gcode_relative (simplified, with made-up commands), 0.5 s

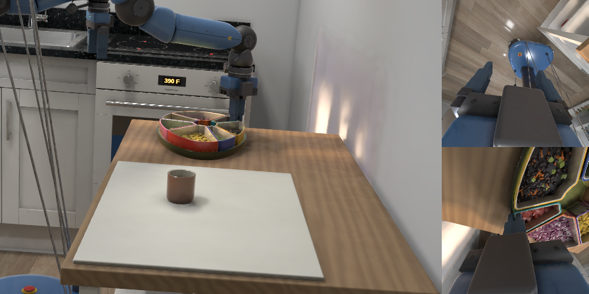R 569 -208 40, 0 0 -100, -99 -10 0, 4. L 300 235 155, 0 0 -100, 0 -100 0, 94. Base. Camera -347 -1961 505, 43 86 -27, 90 -43 8

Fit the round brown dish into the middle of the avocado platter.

T1 G91 G1 X-0.2 Y0.0 Z-0.4 A0.0 B-0.1 C0.0 S21.8
